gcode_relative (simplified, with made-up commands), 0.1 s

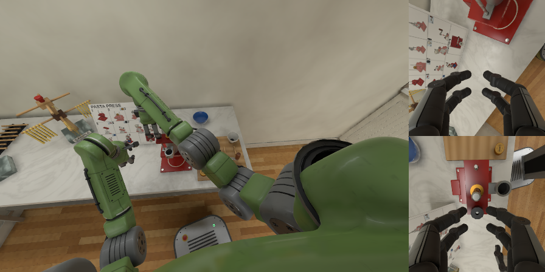R 570 55 319, 1 0 -100, -97 26 -1, 34, tips 18 -25 146, 18 24 146, -18 26 147, -18 -26 147. L 523 214 261, 45 2 -89, -89 -10 -45, 21, tips 18 19 147, 18 -18 146, -18 -18 146, -18 18 146. Base. Camera 103 -24 836, 56 -20 -81, -34 -94 0

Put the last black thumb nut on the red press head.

T1 G91 G1 X-2.4 Y-16.6 Z12.4 A-0.1 B0.0 C-2.2 S32.3
T2 G91 G1 X0.0 Y0.0 Z0.0 A0.0 B0.0 C0.0 S21.0
